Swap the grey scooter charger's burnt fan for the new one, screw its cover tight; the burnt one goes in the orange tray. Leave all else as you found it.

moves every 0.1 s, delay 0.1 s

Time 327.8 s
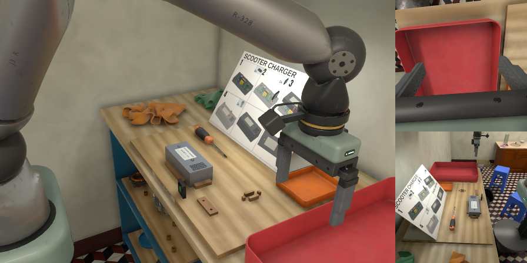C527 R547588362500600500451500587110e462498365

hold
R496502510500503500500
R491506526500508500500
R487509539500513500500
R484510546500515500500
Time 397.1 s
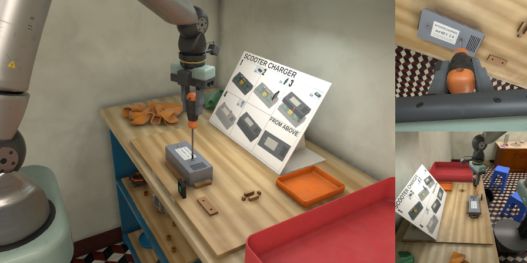C527 R497594462500600500587500451032e437491411

R500504500500445500500
R500503500500445500500
R501503500500445500500
R501504500500445500500
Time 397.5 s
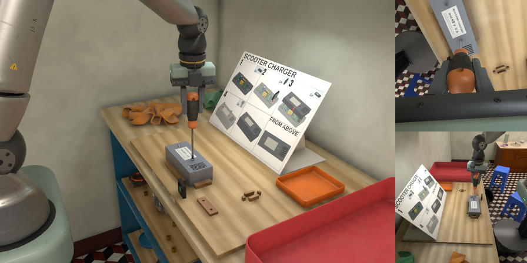C527 R497594463500600500595500532032e440491408

R501504500500445500500
R500503500500445500500
R500503500500445499500
R500504500500445499500
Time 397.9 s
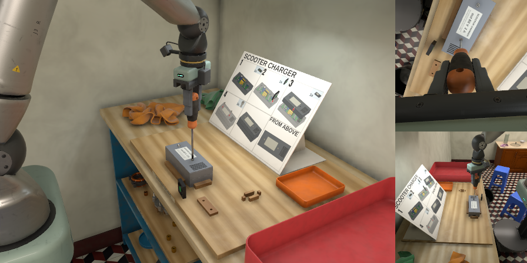C527 R497594463500600500530500595032e443491405

R501504500500445500500
R501504500500445500500
R501504500501445500500
R500504500501445500500
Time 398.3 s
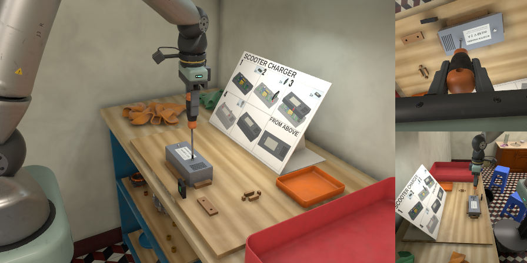C527 R497594463500600500459500591032e445491403

R500504501501444500500
R500504501501444499500
R500504500501445500500
R500504500501445500500e511503490
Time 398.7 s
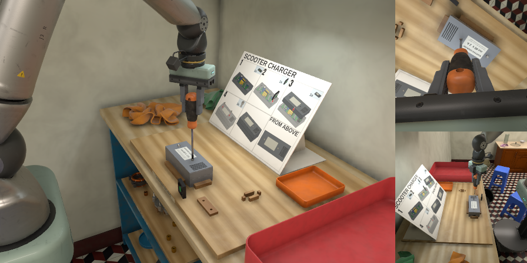C527 R497594462500600499402500520032e449492400

R500504500501445500500
R501504500501445500500
R501504500500445500500
R501504501500445500500
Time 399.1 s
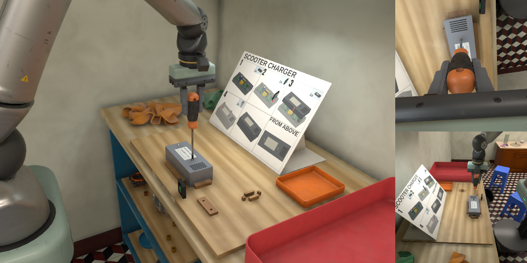C527 R497594462500600500414500449032e452493397

R500504500500445500500
R500504500501445500500
R501504500501445501500
R501504500500445501500
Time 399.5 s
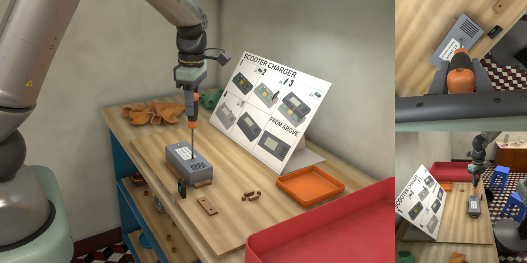C527 R497594462501600500480500402032e456494393

R501504500500445500500e517509486
R500504500501445500500
R501504499501449501500
R501504500500468500500
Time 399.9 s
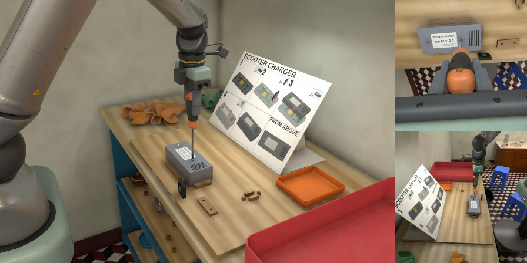C527 R497594462500600500566500425032e465499386

R501504500500488500500
hold
hold
R500499500500506500500
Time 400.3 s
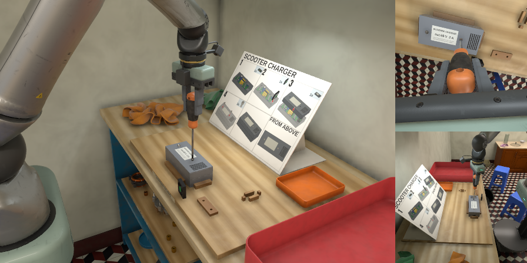C527 R497594462500600500573500432032e466499386

R500495500500514500500
R500495500500530500500
R500498500500546500500
R500499500500552499500
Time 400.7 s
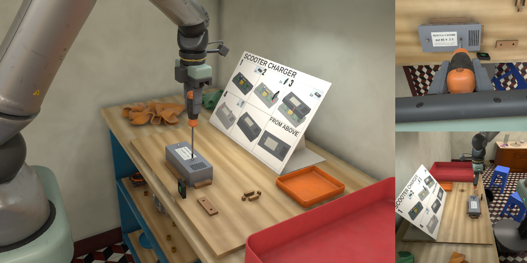C527 R497592462500600500545500411032e463498387

R499499500500553499500
R499500500500553500500
R500500500500553500500
R500500500500553500500
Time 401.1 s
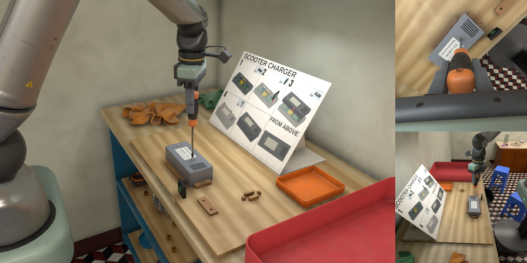C527 R497592462500600500456500410032e455494393

R499500500500553500500
R500500500500554500500
R500499500500553500500
R500499500500553500500
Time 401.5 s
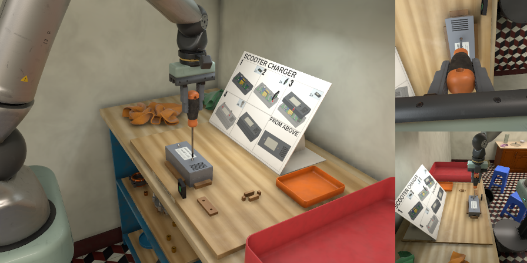C527 R497592462500600500408500461032e452492396

R500500500500553500500
R500500501500553500500
R500500501500554500500
R500500500500554500500
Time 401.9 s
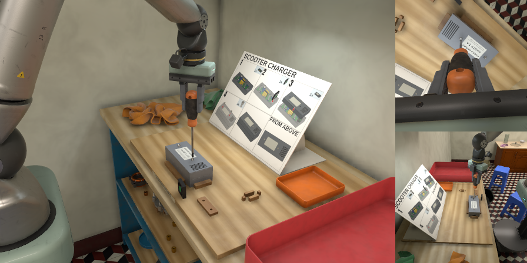C527 R497592463500600500414500550032e447491400

R501500500500553500500
R500500500500553500500
R500500500500553500500
R500500500500553500500
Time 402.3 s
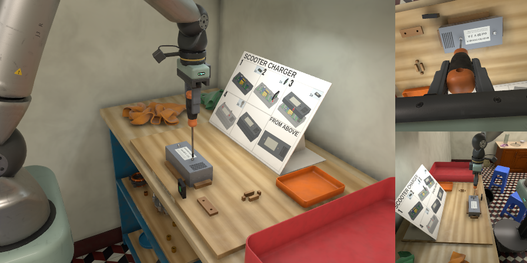C527 R497592463500600500478500598032e444491403

R501500500500554500500
R500500500500554500500
R500500500500553500500
R500500500500553500500e497499503
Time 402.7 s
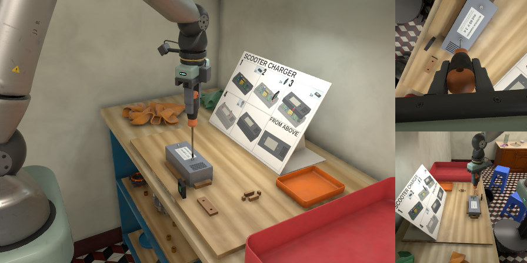C527 R497593463500600500557500582032e442491406

R500500500500553499500
R500500499500554499500
R500500500500554500500
R500500500500553500500
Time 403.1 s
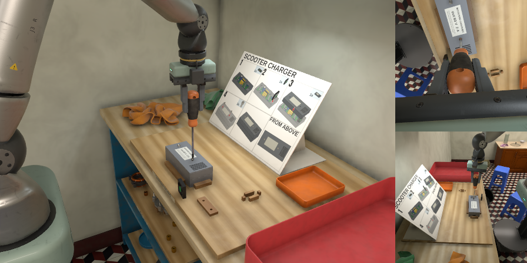C527 R497593463500600500599500514032e440491408

R500500500500553500500
R499499500500553500500
R500500499500549500500
R500500500500531500500
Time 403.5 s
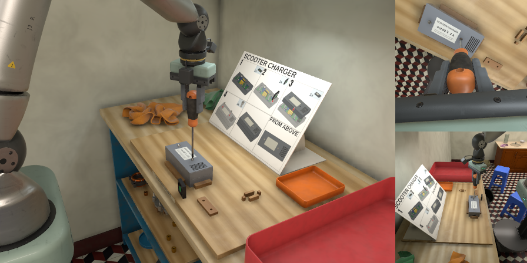C527 R497593462500600500579500439032e437491411

R500500500500511500500
hold
hold
R500503500
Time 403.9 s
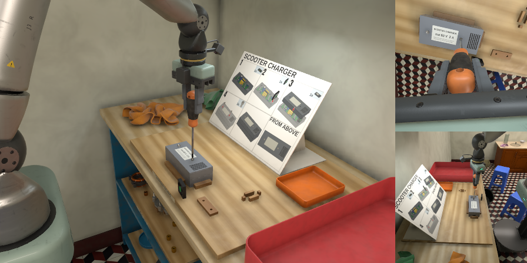C527 R497593462500600500573500432032e437491411

R500507500500496500500
R500506500500479500500
R500504500500460500500
R501504500500452500500
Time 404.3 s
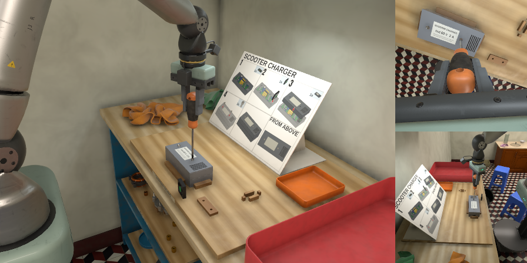C527 R497594462500600500586500449032e437491411

R501504500500450500500
R500504500500450500500
R500504500500449500500
R500504500500450500500
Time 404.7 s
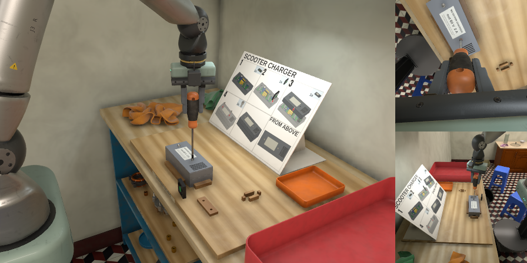C527 R497594463500600500597500523032e440491409

R501504500500450500500
R501504500500450500500
R501504500501449500500
R500504500501449499500
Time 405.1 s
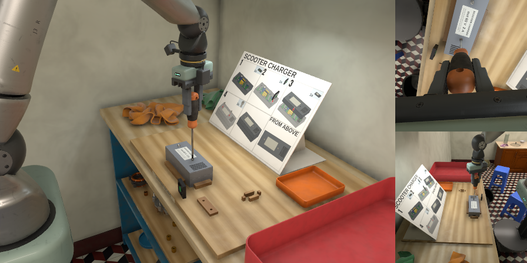C527 R497594463499600500555501584032e442491407

R500504500500449499500
R500504501500450499500
R501504500501450500500
R501504500501450500500
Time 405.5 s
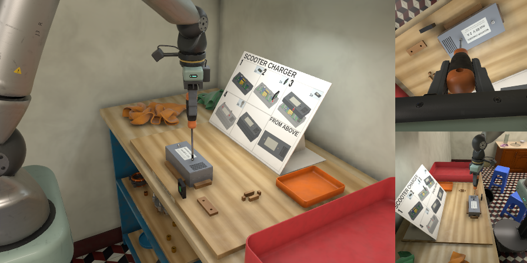C527 R497594463500600500472500596032e445491403

R500504501500449500500
R500504501500449500500
R500504500501450500500
R500504499501450500500
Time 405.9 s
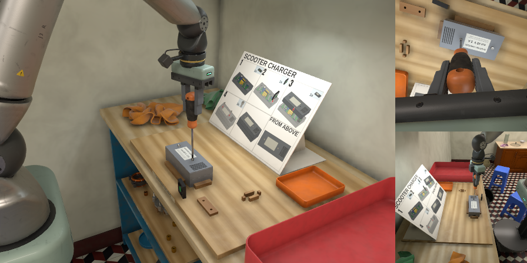C527 R497594463500600499413500550032e448492401

R500504500501453500500
R500504500500471500500
R500504501500490500500
hold
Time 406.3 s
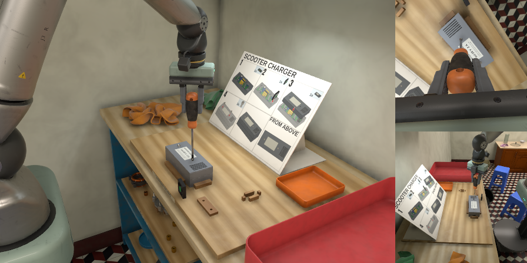C527 R497594463500600499400500508032e449492399

hold
R501498500501503500500
R501493500501508500500
R504489503501516500500
